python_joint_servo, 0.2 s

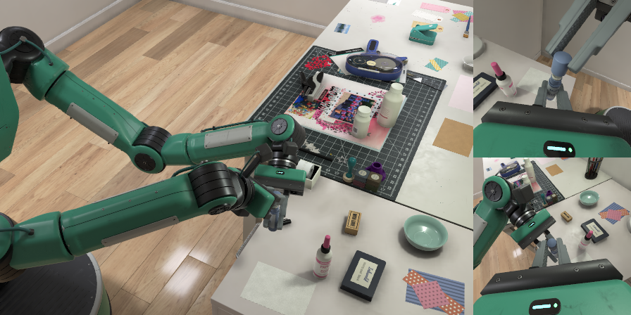R joints 85 -8 -69 40 -85 55 -33, 792 220 201, 24 73 -64, 95 -31 1, 19. L joints 54 9 8 61 60 -98 115, 795 221 117, 27 -82 -50, -95 -31 1, 19. Torso joints 496. Camera 1062 -438 946, -35 65 -67, 88 48 1
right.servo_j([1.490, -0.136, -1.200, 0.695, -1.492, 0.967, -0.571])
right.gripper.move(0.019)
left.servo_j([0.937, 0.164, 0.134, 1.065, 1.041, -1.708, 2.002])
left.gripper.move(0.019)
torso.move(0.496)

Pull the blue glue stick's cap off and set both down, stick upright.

right.servo_j([1.495, -0.123, -1.216, 0.723, -1.513, 0.949, -0.512])
right.gripper.move(0.000)
left.servo_j([0.936, 0.168, 0.132, 1.061, 1.026, -1.687, 2.004])
left.gripper.move(0.000)
